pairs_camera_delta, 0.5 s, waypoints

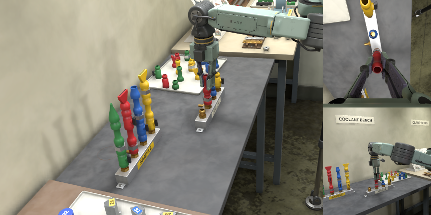R 157 -88 1306, 12 86 50, 83 19 -53, 19. Base. Camera 717, -12 -86 -50

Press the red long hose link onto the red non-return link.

position x=+2 y=+23 z=+13 rotation rx=+0.0 ry=-0.1 rz=+0.0 grip=-19 | base forward=+0 left=+0 turn_left=+0.0
